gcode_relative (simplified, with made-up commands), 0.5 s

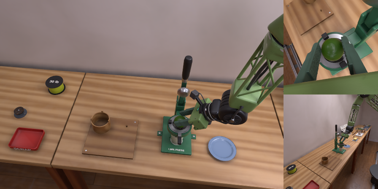R 885 105 166, 56 43 -71, 61 -79 0, 44. Base. Camera 439 476 953, 60 -28 -75, -43 -90 -1

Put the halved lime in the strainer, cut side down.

G91 G1 X1.0 Y0.5 Z-8.1 A0.5 B0.2 C0.5 S44.1
